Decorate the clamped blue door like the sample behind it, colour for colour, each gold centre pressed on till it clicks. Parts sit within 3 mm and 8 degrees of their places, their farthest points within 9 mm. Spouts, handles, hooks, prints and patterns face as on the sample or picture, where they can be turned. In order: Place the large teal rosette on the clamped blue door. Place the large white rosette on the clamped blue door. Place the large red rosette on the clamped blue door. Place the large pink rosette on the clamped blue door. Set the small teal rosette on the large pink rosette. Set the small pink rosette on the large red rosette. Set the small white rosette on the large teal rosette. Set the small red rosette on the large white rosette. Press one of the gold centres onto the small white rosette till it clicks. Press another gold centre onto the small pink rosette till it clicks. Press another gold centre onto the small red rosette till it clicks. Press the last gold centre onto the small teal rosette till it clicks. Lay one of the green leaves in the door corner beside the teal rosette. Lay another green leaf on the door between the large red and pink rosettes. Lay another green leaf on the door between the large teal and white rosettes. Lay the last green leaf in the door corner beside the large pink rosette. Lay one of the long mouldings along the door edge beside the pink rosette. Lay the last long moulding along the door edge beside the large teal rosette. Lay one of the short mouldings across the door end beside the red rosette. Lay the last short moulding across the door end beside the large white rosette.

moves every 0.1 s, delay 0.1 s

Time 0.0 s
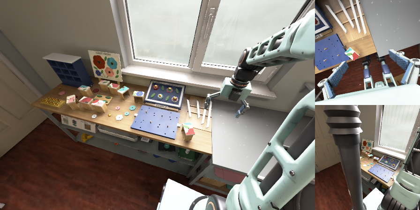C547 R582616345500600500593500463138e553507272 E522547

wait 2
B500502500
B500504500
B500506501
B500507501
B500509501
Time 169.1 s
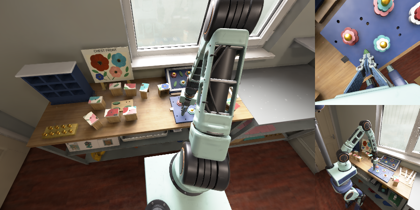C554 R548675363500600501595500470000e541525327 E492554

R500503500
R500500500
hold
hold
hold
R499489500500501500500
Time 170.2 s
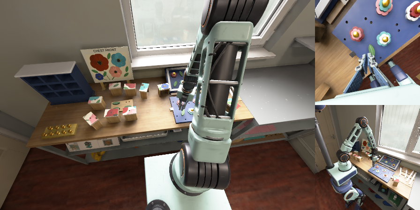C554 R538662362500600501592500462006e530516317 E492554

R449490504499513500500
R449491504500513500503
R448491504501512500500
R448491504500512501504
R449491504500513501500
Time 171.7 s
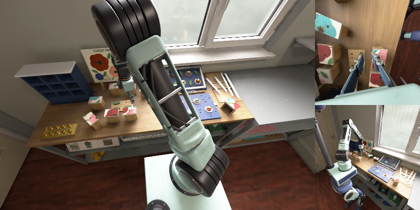C554 R452648368500600500543500410032e483526306 E492554

R450509504500512501503
R452518504501512501500
R457527503501511501500
R468537502500508501500
R481541502500504501500
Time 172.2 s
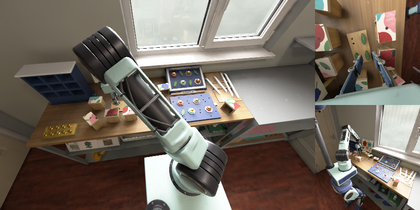C554 R427658370501600500522500403037e468543309 E492554

R492534501501502501500
R498524500
R500512500
R501505501
hold
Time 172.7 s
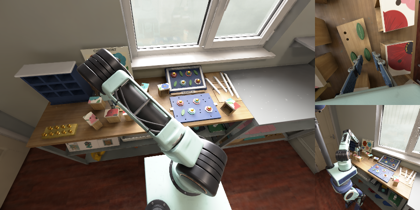C554 R423672370500600500520500402037e465551311 E492554

R501501500
hold
R500500500
hold
hold
R499505500
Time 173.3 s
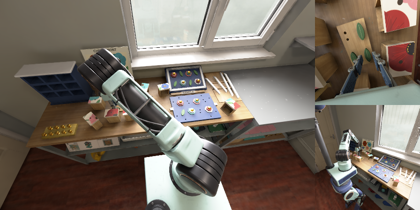C554 R423672370500600501520501402037e465551312 E492554

R499510500499499500500
R499511500
R500509500
R500505499
R500503500
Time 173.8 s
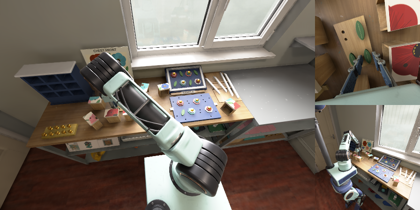C554 R423676370500600500521500402037e464554313 E492554

R500501500
hold
R500500500500500500478
R500500500
hold
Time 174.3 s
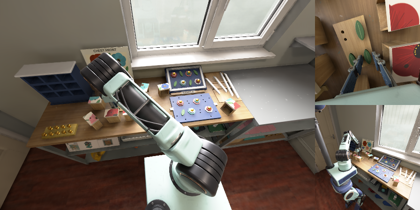C554 R423677370500600500521500402028e464554313 E492554

hold
hold
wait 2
R500500500500500500490
hold
hold
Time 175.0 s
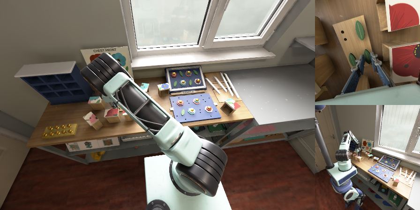C554 R423677370500600500521500402022e464554313 E492554

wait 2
R500489500
R502476500500499500500
R512466501500496500500
R524463503500491500500
R537470505500486500500
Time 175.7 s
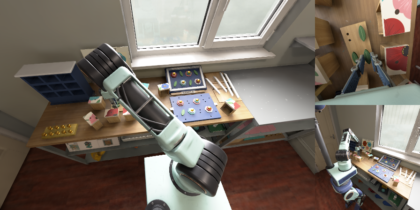C554 R429663371500600500527500404022e469543311 E492554

R546482506499483499500
R550492506499482499500
R551497506500482499500
R551499506500481500500
R551500506500481500500
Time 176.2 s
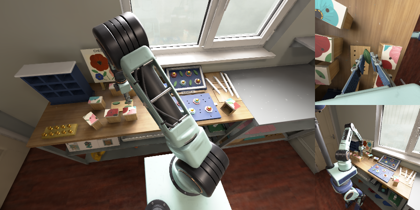C554 R455658374500600500558500419022e485530315 E492554

R551501506500482500500
R551501506500481499500
R551501506499481499500
R551500507499481499500
R550500506500482500500
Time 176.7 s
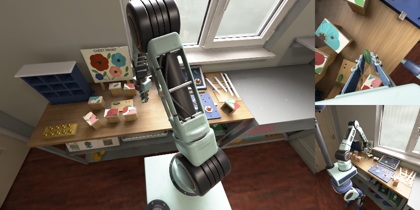C554 R483659377500600500583500444022e501525320 E492554

R551501506500482500500
R551501506500481499500
R550501506500481499500
R551500506500481499500
R551500506500482500500
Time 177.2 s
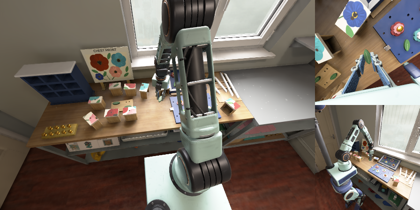C554 R511659381501600500597499477022e519523323 E492554

R551501506500482500500
R551501506500481500500
R551501506500481500500
R551501506500481499500
R550501506500482499500
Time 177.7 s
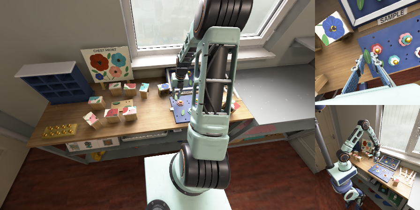C554 R539659384500600500599500513022e537524326 E492554

R550504506500482500500
R546514506500483500500
R537524504500486500500
R520525502501492499500
R506521501
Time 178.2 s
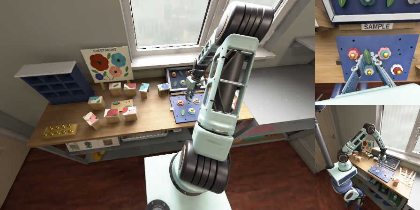C554 R560668387500600500592501539022e552532329 E492554

R501513500
R500505500500500500500
R500501500
hold
hold
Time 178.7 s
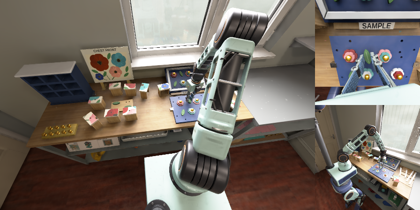C554 R561672387500600500592500539022e552534331 E492554

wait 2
R499501500
R499503500
R499505500
R500505500
R500505500500499500500
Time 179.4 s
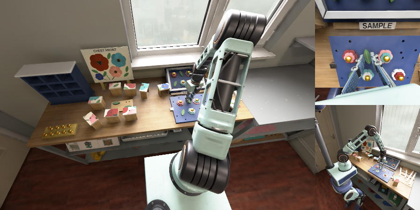C554 R561673387500600500592500539022e552535332 E492554

R500505500
R500506500
R500508500
R500501501
hold
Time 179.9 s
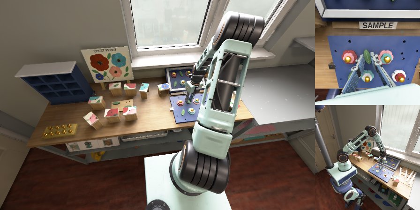C554 R561674387500600500592500540022e552536333 E492554

hold
hold
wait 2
R500500501500500500510
R500500501500500500509
hold
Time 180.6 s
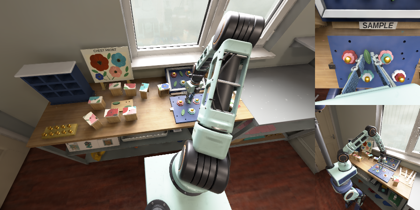C554 R561674387500600500592500540029e552536333 E492554

hold
hold
R500498500
R500493500500500500468
R500493499
hold
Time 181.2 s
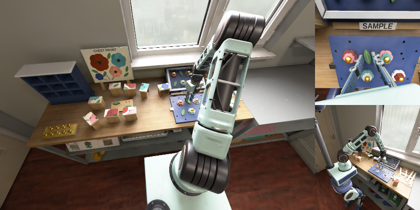C554 R561673387500600500592500540020e552534332 E492554

hold
hold
R500502500
R500505500
R500508500
